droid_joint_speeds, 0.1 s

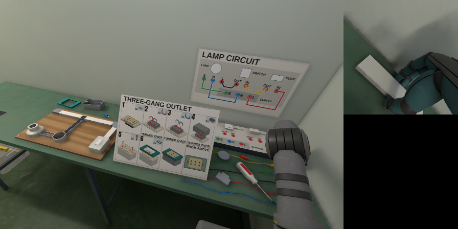R joints -10 55 -40 76 -7 47 82, 551 -232 12, 0 -2 -100, 1 -100 2, 30, tips 13 18 104, 17 60 105, 3 61 105. Torso joints 492. Base. Camera -71 266 600, 80 16 -58, 25 -97 8

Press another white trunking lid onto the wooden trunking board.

[0.00, 0.00, 0.00, 0.00, 0.00, 0.00, 0.00, 0.73, 0.001, 0.023, 0.000, 0.000, -0.031, 0.000, 0.000, -0.032, 0.000, 0.000, 0.000, 0.000, 0.00]
